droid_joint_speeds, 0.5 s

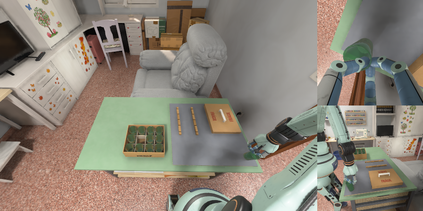R joints 45 36 116 8 25 -55, 309 -313 884, 0 1 -100, 100 5 0, 0, tips 0 -9 145, 6 4 145, -6 4 145. Torso joints 320. Base. Camera 45 214 1567, 64 4 -77, 6 -100 0

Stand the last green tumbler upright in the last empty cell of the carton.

[-0.05, -0.39, 0.07, -0.07, 0.31, 0.14, 1.00, 0.000, 0.000, 0.000, -0.001, 0.001, -0.001, -0.003, 0.000, 0.002, 0.000, 0.000, 0.000, 0.000]
